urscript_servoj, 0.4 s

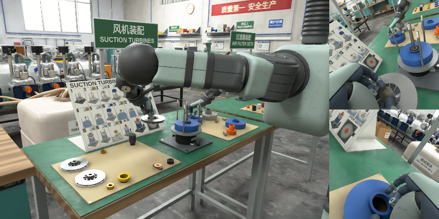R joints 85 31 60 43 16 -39 -63, 656 -226 26, -16 39 -91, 92 40 1, 28, tips 13 12 91, 13 67 92, 5 37 62, -8 34 55. L joints 101 58 76 95 45 -28 -76, 502 193 147, -28 -31 -91, -74 67 0, 9, tips 14 -24 91, 15 -54 91, 5 -37 53, -8 -35 47. Torso joints 743. Base. Camera -164 769 416, 70 -67 -26, -69 -73 1
servoj([1.4816, 0.5439, 1.0389, 0.7420, 0.2772, -0.6735, -1.0965]) # right
rq_move(167) # right
set_thumb([0.013, 0.012, 0.091]) # right
set_index([0.013, 0.067, 0.092]) # right
set_middle([0.005, 0.037, 0.062]) # right
set_ring([-0.008, 0.034, 0.055]) # right
servoj([1.7629, 1.0198, 1.3184, 1.6572, 0.7823, -0.4815, -1.3229]) # left
rq_move(226) # left
set_thumb([0.014, -0.024, 0.091]) # left
set_index([0.015, -0.054, 0.091]) # left
set_middle([0.005, -0.037, 0.053]) # left
set_ring([-0.008, -0.035, 0.047]) # left
set_torso([0.743])
set_base([0.000, 0.000, 0.0000])

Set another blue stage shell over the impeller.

servoj([1.4807, 0.5436, 1.0390, 0.7407, 0.2766, -0.6739, -1.0967]) # right
rq_move(166) # right
servoj([1.8031, 0.8626, 1.4375, 1.7355, 0.8272, -0.3864, -1.0949]) # left
rq_move(255) # left
set_thumb([0.015, -0.035, 0.085]) # left
set_index([0.017, -0.042, 0.086]) # left
set_ring([-0.009, -0.036, 0.046]) # left
set_base([0.000, 0.000, 0.0002])
